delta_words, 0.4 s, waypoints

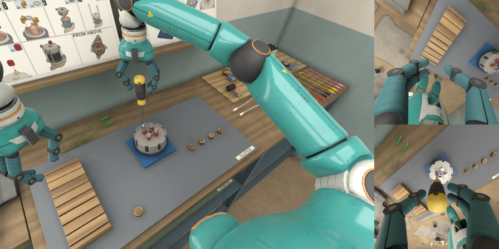R -109 378 504, 0 100 -1, 100 0 9, 42, tips 0 -30 146, 12 29 147, -12 29 147. L -272 400 231, 0 100 0, 39 0 92, 30, tips 0 24 145, 12 -23 147, -12 -23 147. Base. Camera 692, 7 73 68, 100 -9 0

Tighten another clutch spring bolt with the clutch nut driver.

R right 2 near 1 ccw 55 open 1t500500500i500500500m500500500 L right 0 close 1t500500500i500501500
